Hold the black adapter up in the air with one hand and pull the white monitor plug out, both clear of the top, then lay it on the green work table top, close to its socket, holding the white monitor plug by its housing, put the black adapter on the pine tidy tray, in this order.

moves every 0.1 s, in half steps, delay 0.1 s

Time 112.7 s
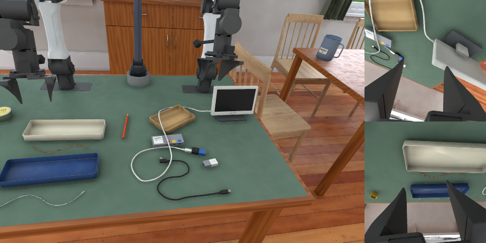C538 R398613404505592462592510537075 L534602445498592460592518535075

hold
R511496497500496500500 L500496494502508499500
R528490488499490498500 L499490485505520497500
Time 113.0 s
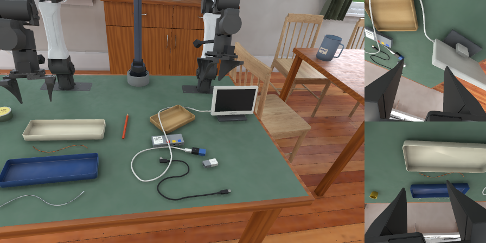C538 R398613404506592462592510537075 L534602445497592460592517534075

R555482477498478493500 L501482469507540496500
R585474465498466491497 L501474455509562496500
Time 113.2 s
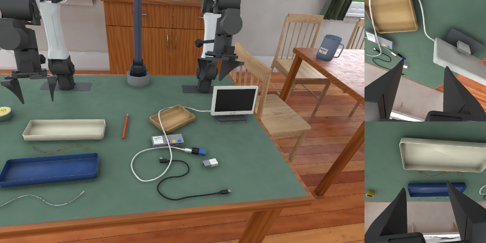C538 R401612403508592462591509541075 L534601443496593462595516527075

R613472460499456489500 L499476436509584496500
R629472462497450489492 L503482422509596498491
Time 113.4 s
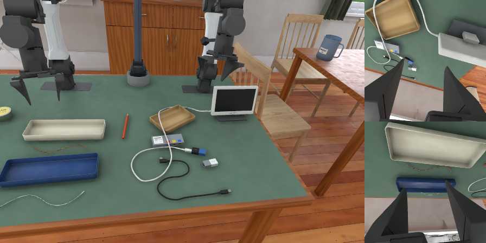C538 R407610400513592462587507548072 L534599440491593466598514512075

R637478470497448487500 L503498412506602501500
R644484474497448487491 L501512403502604507490
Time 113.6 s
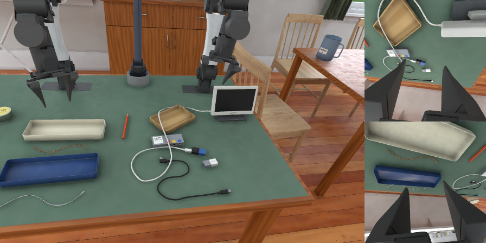C538 R422607395525590465576504565064 L534597430480595474596513474066

R647490479499448487500 L498532401495602511500
R646496483499448487491 L495550402490600514493
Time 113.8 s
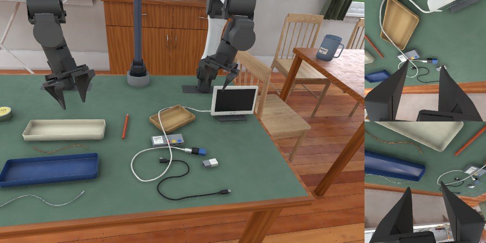C538 R436605393535588468564502577055 L534599421470594483581515443059

R647500489497448487500 L495566404487596519500
R645506497497450487492 L493576405484590523492
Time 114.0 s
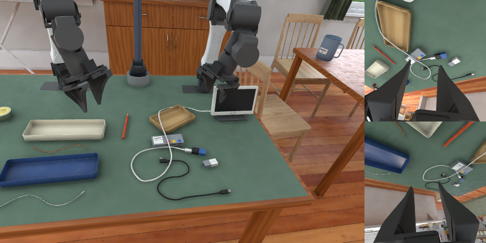C538 R446605391541587473554501584046 L534602414464592488564515424052

R646510503497450487500 L491580413480578524500
R644518509497450487491 L490582425480566522493
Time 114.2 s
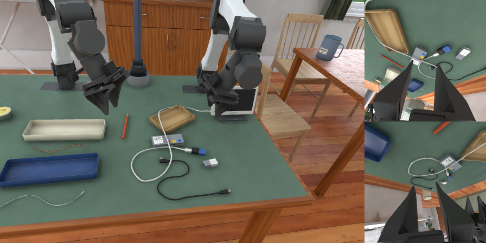C538 R463605390551584481536500593038 L533611402453588497530513405044

R639522514499450487500 L492574442483552520500
R632524516499454487500 L495564453485540517500
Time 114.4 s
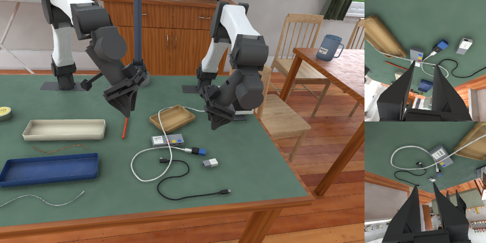C538 R477606391558581488520500598029 L532619396447585502509508401037

R609522517499462489500 L496548468488530514500
R576520517500472492500 L497534479493520511500
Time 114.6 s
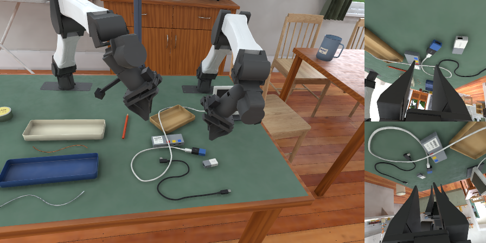C538 R486608391561579494509500600029 L532623392444582504499504400037

R544516513501484496500 L497520489496512507500
hold
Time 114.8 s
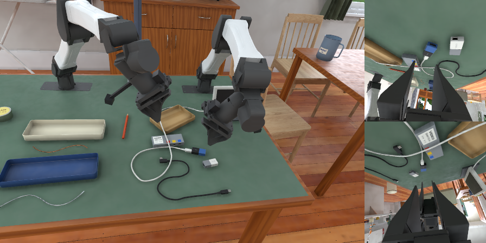C538 R495610393564577501498501600029 L531627390441580506490500400037

R507506504
R501504502502498500500 L502502500
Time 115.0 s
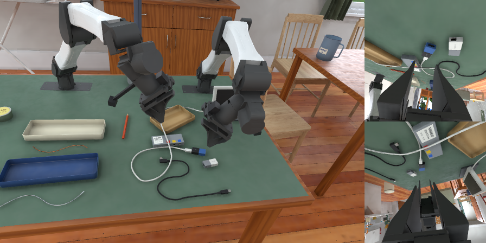C538 R497610393565576501497501600029 L531628389440580507489500401037

hold
hold
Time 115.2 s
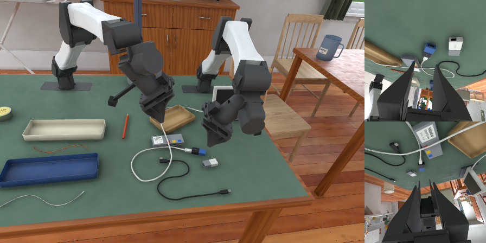C538 R497610393565576502497501600029 L531628389440580506489499401037

L494508500500502502500
R501504502 L486516499495506503500
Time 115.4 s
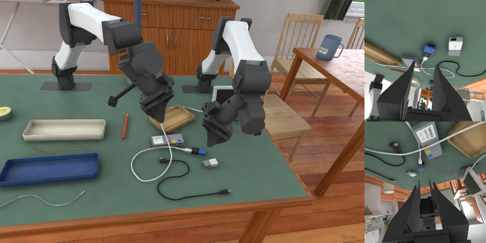C538 R497610393565576502496500600029 L531628389440580506489500401037

L482530500493510504500
L475540500488514505500
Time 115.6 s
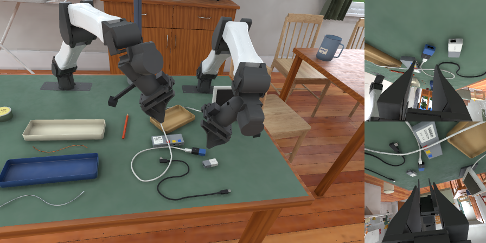C538 R497610393565576502496500600029 L530630389440580506487498401037

L475542500488514505500
L482538500
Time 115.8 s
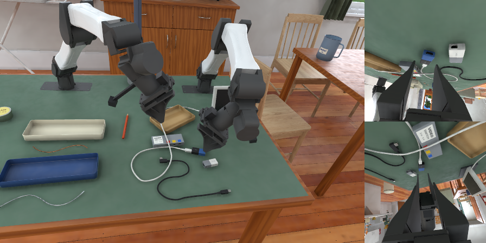C538 R497610393565576502496500600029 L528635389439579507482495402037

L490526498494504500500
L494518499496502501500
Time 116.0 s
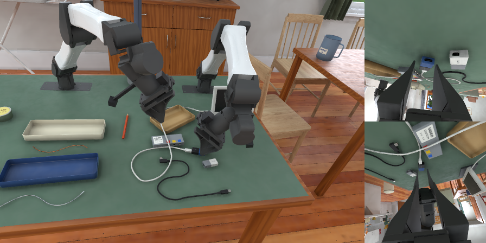C538 R497610393565576502496500600029 L527638389439579507480493402037

L498512501
hold
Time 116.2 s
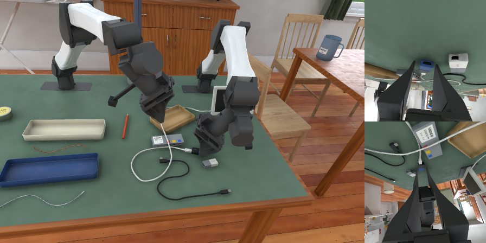C538 R497610393565576502496500600029 L526639389438579506480492402037

hold
L497508503500502500464
hold
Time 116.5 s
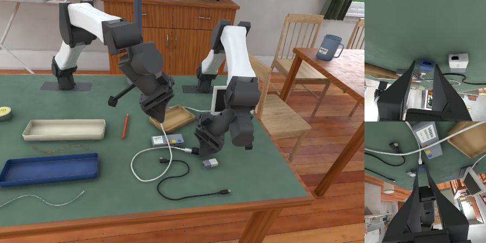C538 R497610393565576502496500600029 L526639389438578506480492402037

L495508503
hold
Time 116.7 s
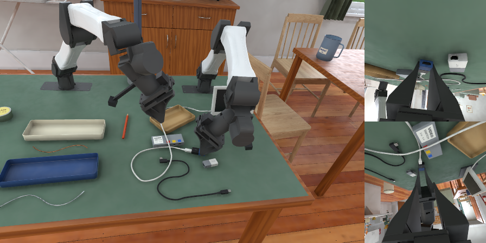C538 R497610393565576502496500600029 L527639389438578506480491402021

R503504503 L497504503
R510504502501498496500 L499486504500500500500
R518502500498498491500 L497460505501496504500
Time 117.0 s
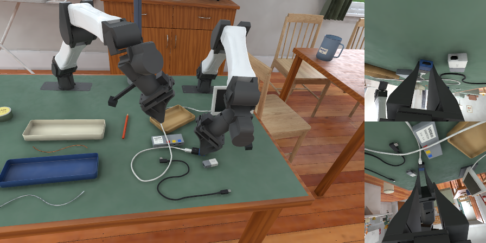C538 R497610393564576502496500600029 L526639389438578506480491402021

R528502503497498487500 L492424506501488513500
R534498504498498483500 L486400505499480520500
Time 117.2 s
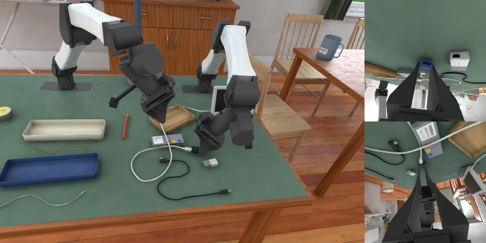C538 R498610393566575502496501600029 L527637390437578506481492402021

R536490505497498481500 L485402509499476522500
R532486504496498483500 L484424515501478521500
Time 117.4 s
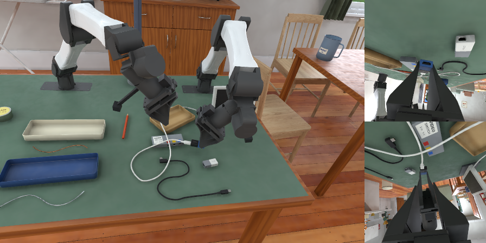C538 R500612393568573502496502600029 L526632390434575505485493401021

R522486503497498487500 L483452518501484515500
R516488504499498489500 L483474520502490509500
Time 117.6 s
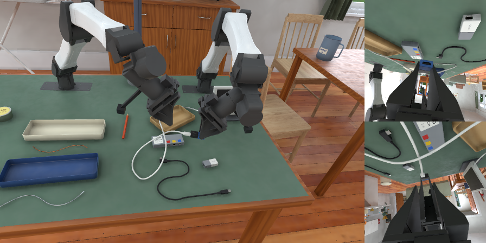C538 R504611393573568501495503600029 L524622392428569498495491401021

L490486514
hold
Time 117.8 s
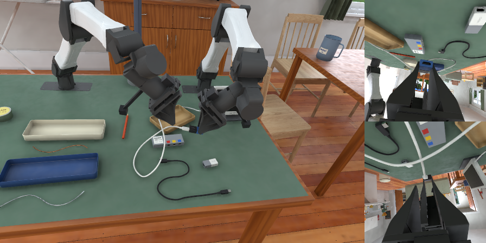C538 R506610393575566501495504600029 L522619394426567496498492400021

hold
R505494505500500498495 L498492500
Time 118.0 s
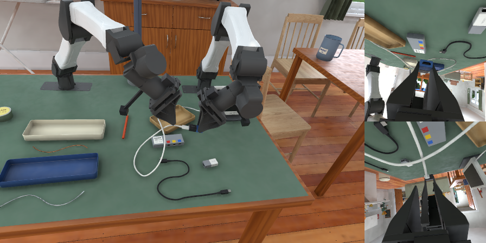C538 R506611393576565501495504600029 L522619394426567496499493400021

R515500506 L498492500497500503500
R527508507
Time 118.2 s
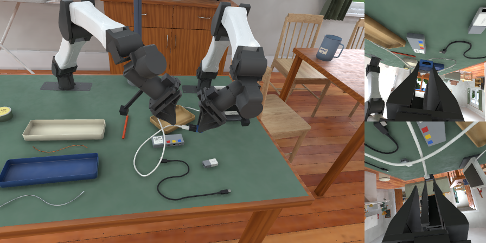C538 R506611393576565501495504600027 L523619394426567496499493400021

R536520505502500500500
R538532503504502501500
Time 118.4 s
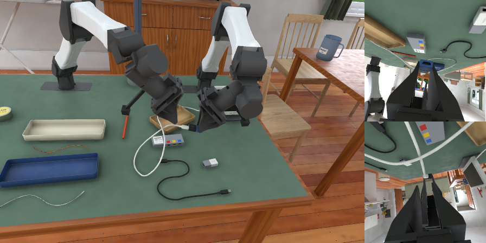C538 R507611394576565502495504600024 L522619394426567496499493400021

R532538504
R523536506 L496492499
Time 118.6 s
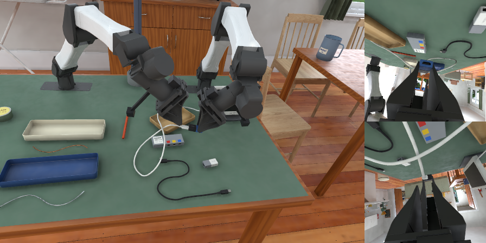C538 R512613395576565502495503600024 L522619394426567496499493400021

R516528502
R510522500
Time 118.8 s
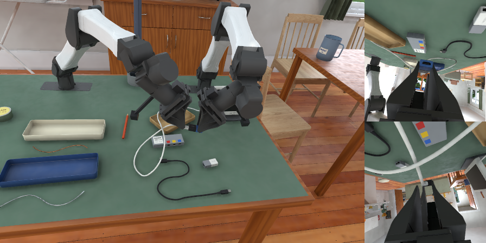C538 R514616395576565502496502600024 L522619394426567496499493400021

hold
hold
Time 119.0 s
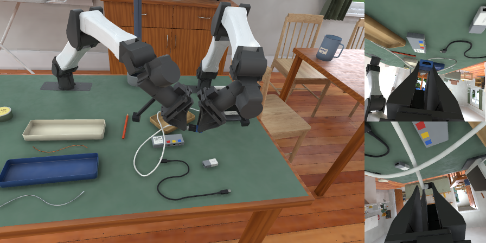C538 R515617395576564502496502600024 L522619394426567496499493400021

hold
R501512502501500502476
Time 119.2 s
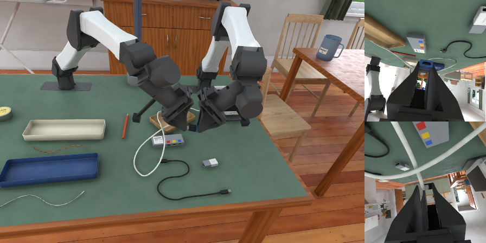C538 R515617395577564502496502600024 L522619394426567496499493400021

hold
hold
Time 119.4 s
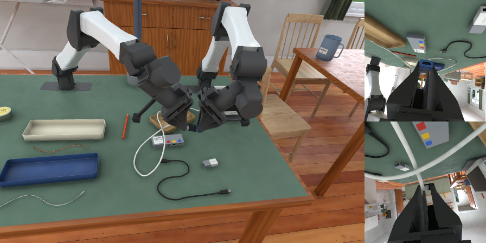C538 R515618395576564502495502600011 L522619394426567496499493400021

hold
R490510498501504504500 L509498498499498498500
R471508491502506509500 L529510499501496488500
R455512489503508513500 L545520501503496480500
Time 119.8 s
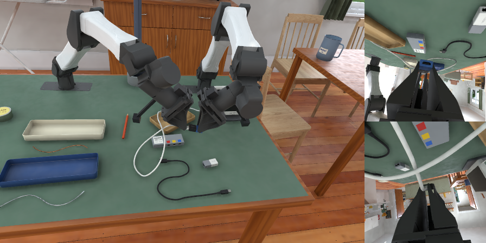C538 R515617394577564501496503600010 L523619394426567496499493400021

R442516486505512520500 L564526501504494474500
R429522480508516525500 L578530501504492468500
